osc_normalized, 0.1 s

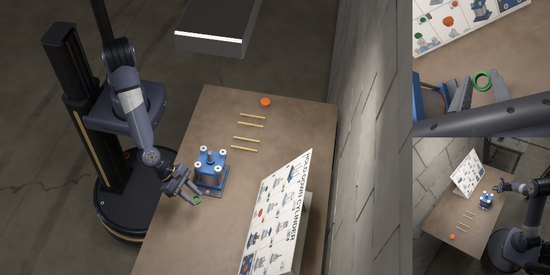R 463 -377 104, 70 -13 -70, -19 -98 0, 31. Base. Camera 755 -1036 1345, -21 58 -78, 96 27 -5

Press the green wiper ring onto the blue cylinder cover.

[0.004, 0.058, 0.108, -0.001, 0.000, 0.013, 0.65, 0.000, 0.000, 0.000]
